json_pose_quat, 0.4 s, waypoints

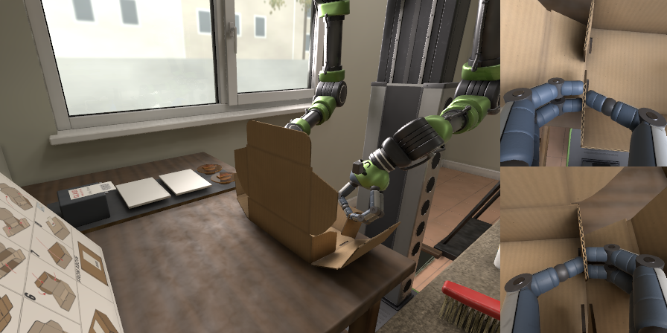R 490 -84 41, 71 -5 -70, 0 -100 6, 0, tips 0 -6 128, 12 8 130, -12 8 129. L 408 161 68, 53 4 -85, 1 -100 -5, 0, tips 0 9 128, 12 -7 129, -12 -6 129. Base. Camera 926 486 410, -54 -77 -34, -82 58 -2
{"right": {"position": [0.490, -0.084, 0.041], "rotation": [0.030, 0.921, 0.011, 0.387], "gripper": 0.000, "thumb": [0.000, -0.006, 0.128], "index": [0.012, 0.008, 0.130], "middle": [-0.012, 0.008, 0.129]}, "left": {"position": [0.408, 0.161, 0.068], "rotation": [0.023, -0.961, 0.003, -0.276], "gripper": 0.000, "thumb": [0.000, 0.009, 0.128], "index": [0.012, -0.007, 0.129], "middle": [-0.012, -0.006, 0.129]}, "base": [0.000, 0.000, 0.000]}

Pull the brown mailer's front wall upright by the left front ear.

{"right": {"position": [0.490, -0.084, 0.040], "rotation": [0.029, 0.921, 0.012, 0.389], "thumb": [0.000, 0.007, 0.120], "index": [0.012, -0.008, 0.118], "middle": [-0.012, -0.006, 0.120]}, "left": {"position": [0.415, 0.160, 0.064], "rotation": [0.023, -0.969, 0.004, -0.245], "gripper": 0.001, "thumb": [0.000, 0.002, 0.123], "index": [0.012, -0.002, 0.126], "middle": [-0.012, -0.002, 0.127]}, "base": [0.000, 0.000, 0.001]}
